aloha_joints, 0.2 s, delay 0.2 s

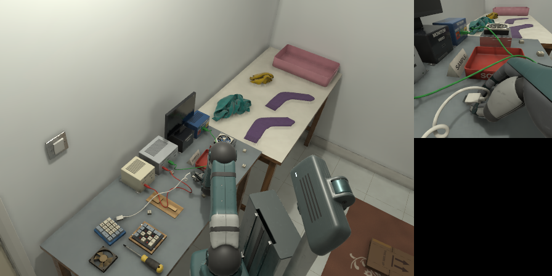R joints 104 53 112 -39 56, -54 -594 17, 37 -55 -74, -83 -56 0, 8, tips 15 30 124, 15 62 125, 6 43 71. Torso joints 617. Base. Camera 396 516 1388, -29 -68 -68, -95 30 10
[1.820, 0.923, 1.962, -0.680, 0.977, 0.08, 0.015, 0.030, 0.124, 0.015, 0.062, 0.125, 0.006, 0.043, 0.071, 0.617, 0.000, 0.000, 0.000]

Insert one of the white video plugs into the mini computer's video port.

[1.820, 0.907, 1.969, -0.672, 0.977, 0.00, 0.015, 0.033, 0.123, 0.015, 0.059, 0.124, 0.006, 0.044, 0.067, 0.617, 0.000, 0.000, 0.000]
